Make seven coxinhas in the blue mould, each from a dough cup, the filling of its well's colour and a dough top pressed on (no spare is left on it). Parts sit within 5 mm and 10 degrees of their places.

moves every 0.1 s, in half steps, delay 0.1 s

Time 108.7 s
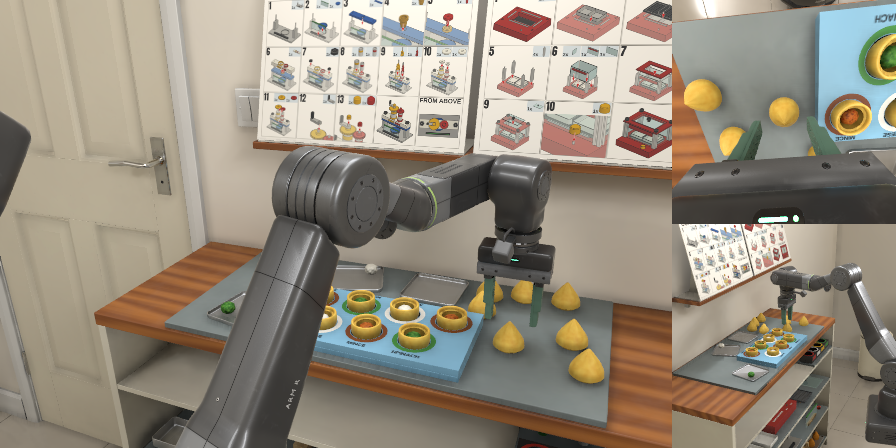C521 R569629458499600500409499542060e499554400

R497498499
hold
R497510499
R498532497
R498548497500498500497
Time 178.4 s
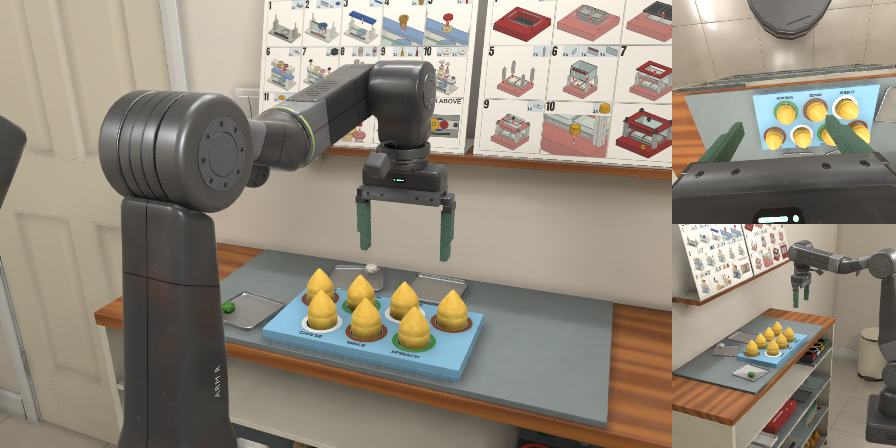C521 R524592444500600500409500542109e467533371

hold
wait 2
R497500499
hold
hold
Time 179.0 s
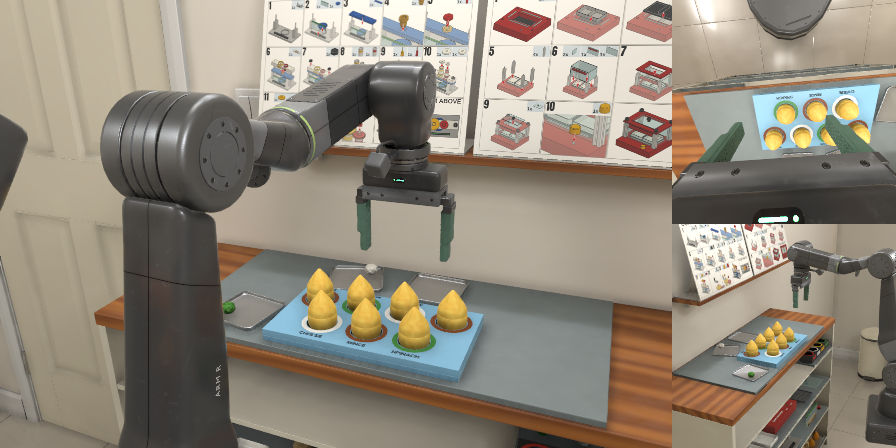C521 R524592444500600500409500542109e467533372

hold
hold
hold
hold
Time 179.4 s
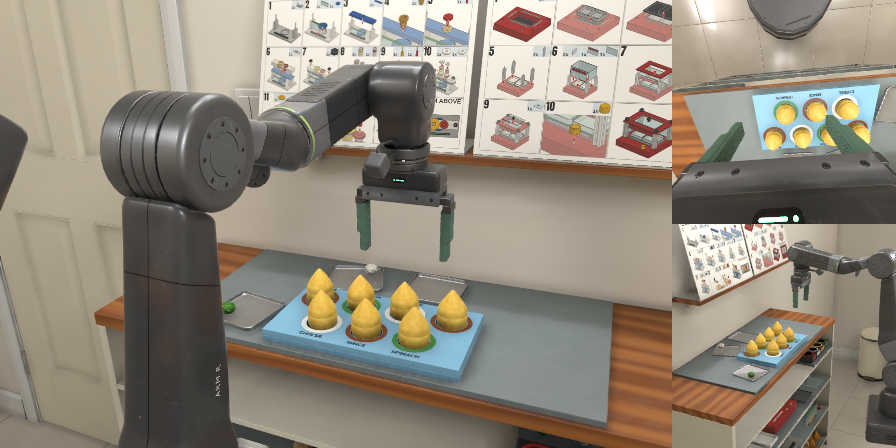C521 R524592444500600500409500542109e467533372

hold
hold
hold
hold
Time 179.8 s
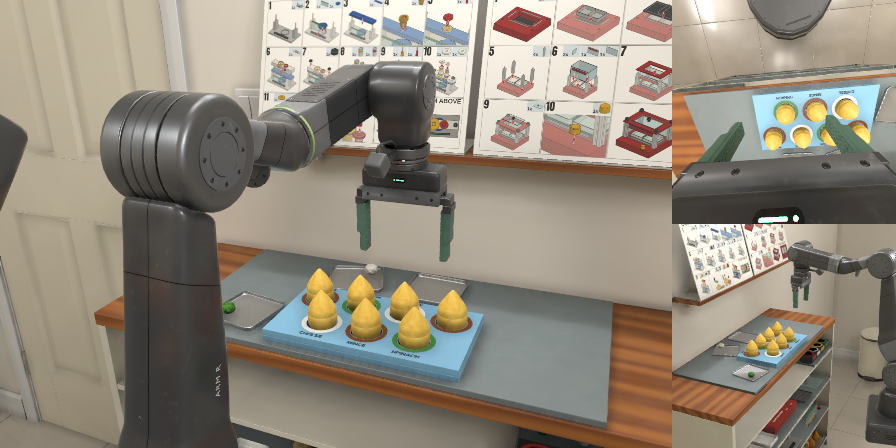C521 R524592444500600500409500542109e467533372

done
